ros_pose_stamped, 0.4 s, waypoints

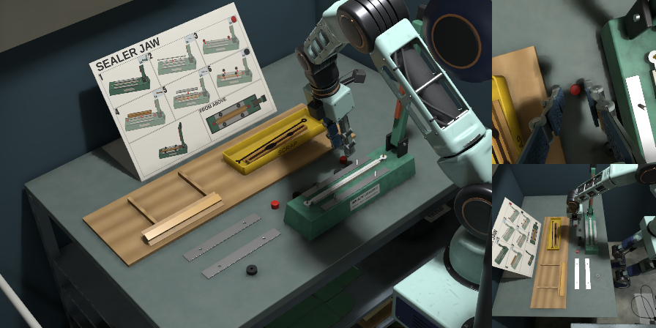R 540 -136 57, 0 -26 -96, -100 -1 0, 32. Base. Camera -523 875 1151, 65 -45 -61, -61 -79 -8
pose: {position: {x: 0.5403, y: -0.1356, z: 0.0569}, orientation: {x: 0.703, y: -0.699, z: 0.093, w: 0.094}}
gripper: {position: 0.0320}
base: {forward: 0.0000, left: 0.0000, turn_left: 0.000}

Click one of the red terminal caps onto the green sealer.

pose: {position: {x: 0.5399, y: -0.1342, z: 0.0263}, orientation: {x: 0.703, y: -0.699, z: 0.095, w: 0.092}}
base: {forward: 0.0001, left: -0.0001, turn_left: 0.000}
